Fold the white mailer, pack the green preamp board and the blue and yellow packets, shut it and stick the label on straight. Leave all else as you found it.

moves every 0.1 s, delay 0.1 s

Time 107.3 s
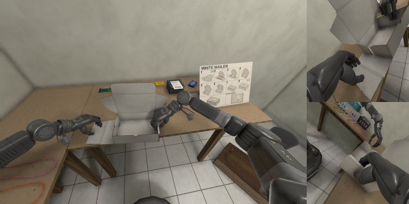C542 R511628342482598494406481470003t517539622i521558624m504555623r490543555l478542551e597588301 L426626337517597518450524417036t515479625i521427625m504428625r488427622l472425609e372576240 E490538

Rt498527487i499482492
hold
hold
L495500521491496506500e509500529
L489501542482491512500e521500558
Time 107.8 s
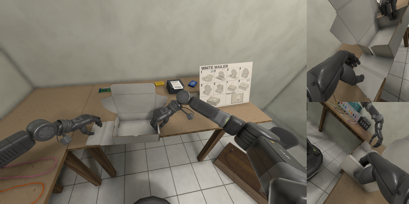C542 R511628342482598494407481470003t517538623i521558624m504555623r490543555l478542551e596587302 L426626338516597517450523417036t515479625i521427625m504428625r488427622l472425609e372576240 E490538

L487500555478488515500
L487503551478488515500
L491512534485492511500
L496521516493496506500
L498522502
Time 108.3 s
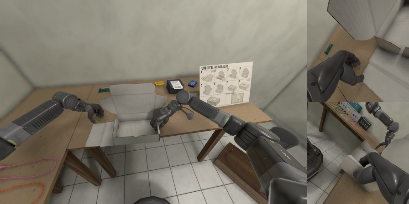C542 R511628341482598493407481470003t517538623i521558624m504555623r490543555l478542551e596587301 L419630358496599486464485408036t515479625i521427625m504428625r488427622l472425609e386575268 E490538

L499515497500499501500
L500506491500498501500
L500503484500497501500
L499503480500496500500
L498503479499496500500i499501500
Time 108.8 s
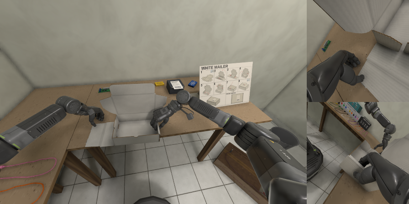C542 R511628341482598493407481470003t517538623i521558624m504555623r490543556l478542551e596587302 L419635355495599486467485407036t515479625i521427625m504428625r488427622l472425609e386578268 E490538

Rt497527487m501490495 L498503478499496500500
L499503478499496501500i500502500
L499503478499496501500
R500500500500500501500 L499503480498496500500i500503500
L499503486498497500500i500503500e494496492
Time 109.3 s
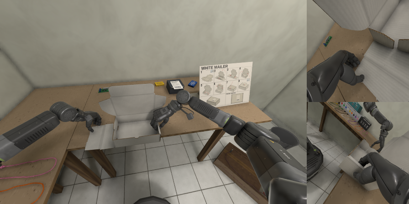C542 R511628342482598494407481469003t516538623i521557624m506555623r490543556l478542551e596587302 L418635346496599487474486404036t515479625i521426625m504428625r488427622l472425609e381577260 E490538

L500500493499499500500
L501489498501502499500
L504477498505505497500
L508476493512511493500
R501501499 L513484485518516490500i500499500
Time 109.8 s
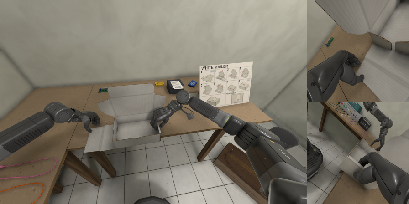C542 R511628342482598494407480469003t516538623i521557624m506555623r490543556l478542551e596587302 L420630344499600491471491405035t515479625i521429625m504428625r488427622l472425609e378575256 E490538

L515492480521518487500
L515493481520517487500
L509495489514511492500
L504498496
hold
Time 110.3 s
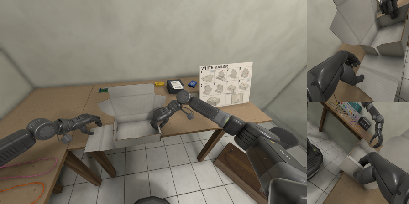C542 R511628342481598494407480469003t516538623i521557624m506555623r490543556l478542551e596588302 L426626338516597518450524417035t515479625i521428625m504428625r488427622l472425609e372575241 E490538

hold
R501501499500500500500
R501500499500502500500t498515494i500492496m500495497 L502499499501500499500
R501498500500505500500t500499500i500499500m500499500 L504500498502501498500
R501497501499508500500i500501500m500501500 L506501497503502498500
R501496502499510501500t500499500i499502500m500501500 L507501497504503498500
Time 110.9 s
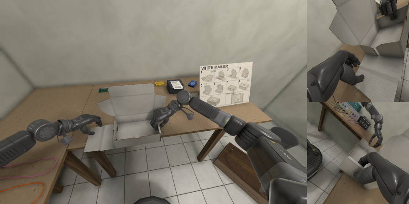C542 R511628342482598494406481472005t516536623i522557624m506556623r490543556l478542551e597587301 L427627338518596520449526418035t515479625i521428625m504428625r488427622l472425609e372575240 E490538

R501494501500508501500t500499500i499502500m500502500 L507500497505503497500
R501492500t500499499i500503500m500502499 L507501496505502497500
R499480499501502498500t499490500i501509501m500510500r500499502l501498502 L507501496504502497500
R497462499501503494500t499490501i502509501m500510501r500498506l500499503 L508502497504503498500
R484458498502505490500r500499504l500499504 L508502498504503497500
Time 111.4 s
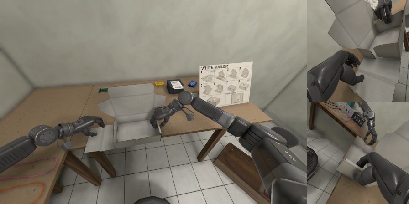C542 R511624342482598496403481482015t516532623i521562625m506561623r490543556l478542552e599586300 L430627337523594526447534422035t515479625i521428625m504428625r488427622l472425609e372577238 E490538

R464473496502505487500t500497501m500503501r500499503l500499502e472478526 L507502497504503497500
R455500494501504488500i501501500r500498504l501498504 L506502497504503497500
R461523495501503491500 L506501497505503498500
R475539496501501495500r500499503l501499504 L507502497505502498500
R486545497r500500502 L508501497504502497500
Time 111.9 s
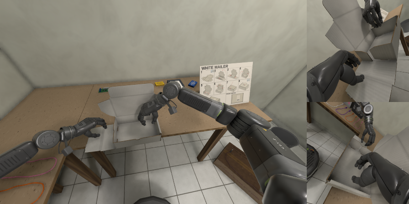C542 R497617341500600499401500489030t515524624i523569625m506569625r490539564l478539557e588579310 L434629336529591531445542428035t515479625i521428625m504428625r488427622l472425609e373580236 E490538

R493541498 L509500497504502497500
R497532498r500501501 L508501497504503497500
R501521500 L513502495505503500500
R505514501 L521503491506503504500e499496504
R506510501 L529502490505506509500e498487513
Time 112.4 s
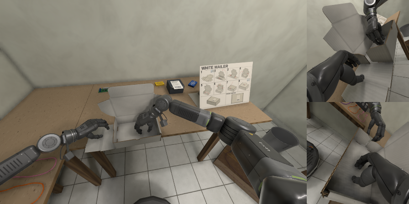C542 R492635341501600499401501489030t515524625i524569625m506569625r490540566l479539560e582587308 L438630335534587536444550434035t515479625i521428625m504428625r488427622l472425609e374584234 E490538

R506510501t499500500 L531503493501510514500e501489522
L530503500497513518500
L526504505494515519500
Rt498499500 L523503511491517518500
L521503515489518516500
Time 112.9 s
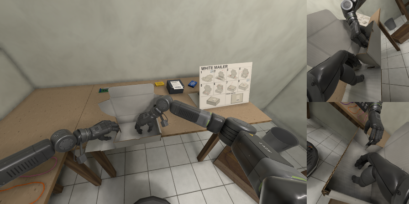C542 R493635342500600500401500489029t516525624i524570625m506569625r490540566l479539560e583588309 L451632333518593532423534446035t515479625i521428625m504428625r488427622l472425609e376581246 E490538

L518502520489518514500
Rt498498501i499498501m500501501 L514502525491518511500
L510501522493515507500
Rt499502500i499498500m500499500
Rt500507499i499496499m500497499r500500498l500501498 L501492500498503499500
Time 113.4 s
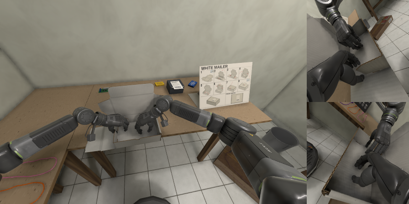C542 R493635341500600500401500489029t516525624i524570626m506569625r490540566l479539560e583588309 L458634342504599513405508469035t515479625i521428625m504428625r488427622l472425609e388581268 E490538

Rt499506499r500500497l501500497 L498481490496502493500
Rt499504499i500496499m500499499l501500497 L496468484494502490500
Rt499502499i500497499m500501500r500500497l500500497 L495458482495503490500
Rt499501500i500497500r500501498 L488455482499502491500e481485482
Rl500501499 L477460479501502490500
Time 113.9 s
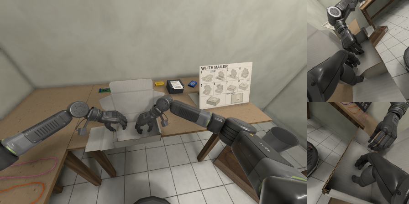C542 R493635342500600500401500489028t516526624i524571625m506567624r490540562l479539556e583588308 L457623337515599506405516473036t513479625i521428625m504428625r488427622l473425609e385578266 E490538

Rt499506499i499495500m500499500 L463475476502501488500
Rt499507499m500498500r499501498l500501499 L452491475503501486500
Rt499505499m500499500l500501498 L446503475503501485500
Rt499500500i499497500m500501500 L444507475503501485500
R505510500t500498500l501500500 L456506481503501488500e490497468
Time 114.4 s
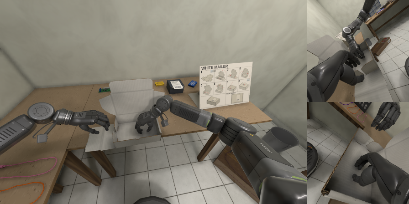C542 R493635341499600500401499489022t516530623i524569625m506566624r490542560l478541554e583588308 L440612325536593510410537477036t515479625i521428625m504428625r488427622l472425609e374576246 E490538

Rt500497501i500499500r500500501l501499501 L478503490e495496485
Rm500501501r500499502l501499502
Rt500497501r500499503l500499502 L502500501
Rl500500502
Rm500501500r500500502l500500502
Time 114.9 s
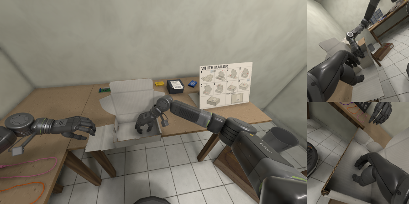C542 R493635342499600500401499489023t516530623i524569625m506568625r490541561l479540555e583588308 L428613320546588512414547479036t515479625i521428625m504428625r488427622l472425609e372575238 E490538

Rt499496501i499499500
Rr500500501 L501500501
Rr500500501l501500501
Rt500495501 L501500502
Rr500500501
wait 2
L485520492502500492500t500505500i500495500m500495500r500495500l500495500
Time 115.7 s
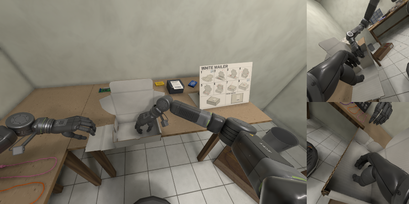C542 R493635342500600500401500489024t515530623i524569625m506568625r490541564l479540558e583588308 L428613320545588512414547479036t515479625i521428625m504428625r488427622l472425609e372575238 E490538

L470541486504500485500t500510500i500489500m500489500r500489500l500490500
R505510500500501498500 L470554486504499484500t500510500i500490500
L486549492503500489500l500494500e516538499
L509536499501500494500e518535503
L527522505
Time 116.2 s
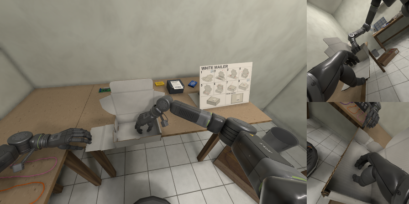C542 R493635342500600500401500489024t515529623i524569625m506568625r490541565l479540558e584588309 L420631316561578516425563481056t515489625i521418625m504417625r488417622l472415609e375586235 E490538

L538506508500500500500
L541497508500500500500
L539490508500500498500
L535487507501500497500
L533481506501500496500t500497500
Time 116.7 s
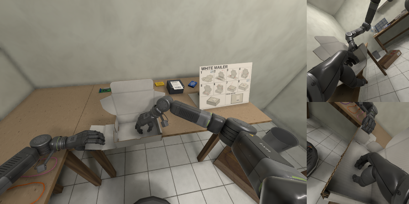C542 R493636342500600500401500489025t515528623i524567625m506568625r490541565l479540558e583588309 L435635319563576516427565481060t515492624i521417625m504417625r488417622l472414609e380595237 E490538

L527475505501500496500t500496500e499498504
L524471506501500496500e497495505
L520470507501500497500
L521472507t500496500
L524476508
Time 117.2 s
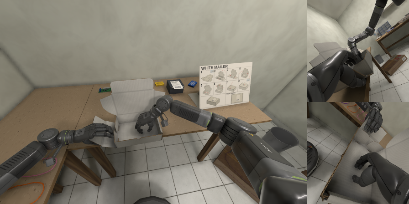C542 R493635342501600500401501489025t515527624i523567625m506568625r490541565l479540558e583588309 L448622321568572517431570483059t515491624i521417625m504417625r488417622l472414609e380593239 E490538

L525482508500500499500t500495500
L522484508
L507478503500500501500t499494500
L490467498499500503500t499494499
L476463494499499504500e482471491
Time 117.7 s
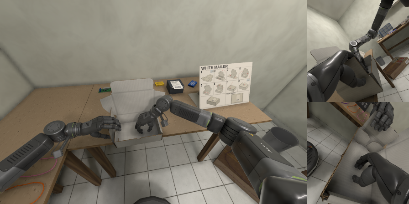C542 R493635342501600500401501489025t515527624i523567625m506568625r490541565l479540558e583588308 L457612324568571517431570483058t515490625i521417625m504417625r488417622l472414609e381593243 E490538

L469466493499498504500
L456479494499496504500t500499500
L444493495498493504500
L437502496498491504500t500502501
L439504496498491504500t500503501e489479477
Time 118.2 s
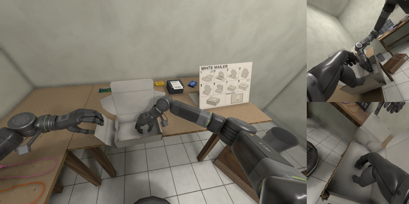C542 R493636342501600500401501489025t515527624i523567625m506568625r490541565l479540558e583588309 L438600321562576520427565477054t515486624i521417625m504417625r488417622l472414609e372580236 E490538

L461502498499494503500
hold
L500500501t500501500
hold
hold
